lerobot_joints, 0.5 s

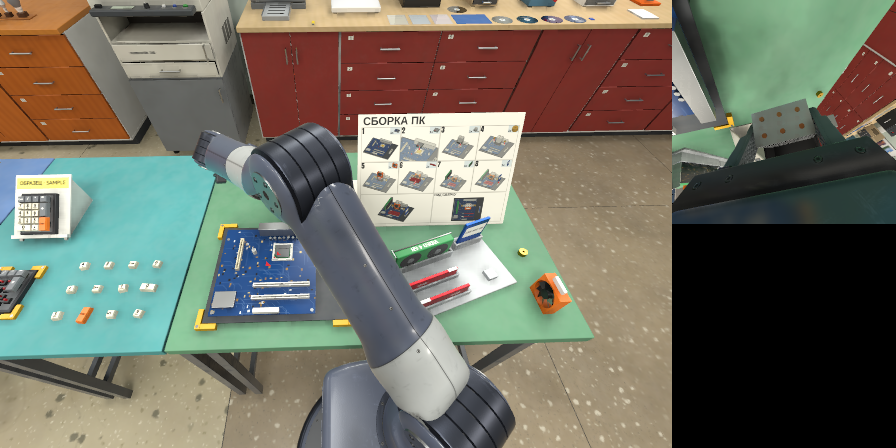R joints -42 57 53 -43 72 -59, 608 293 130, 46 -46 -76, 85 48 22, 70. Torso joints 510. Base. Head 0 52. Camera 17 155 688, 62 0 -79, 0 -100 0
{"j1.pos": -41.7, "j2.pos": 57.4, "j3.pos": 53.3, "j4.pos": -43.3, "j5.pos": 72.4, "j6.pos": -58.7, "grip.pos": 63, "t1.pos": 509.8, "forward.pos": 0.0, "left.pos": 0.0, "turn_left.pos": 0.0, "pan.pos": -0.1, "tilt.pos": 52.0}

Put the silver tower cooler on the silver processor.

{"j1.pos": -40.5, "j2.pos": 47.9, "j3.pos": 64.4, "j4.pos": -36.4, "j5.pos": 61.2, "j6.pos": -43.2, "grip.pos": 54, "t1.pos": 509.9, "forward.pos": 0.2, "left.pos": 0.2, "turn_left.pos": 0.0, "pan.pos": -0.1, "tilt.pos": 52.0}
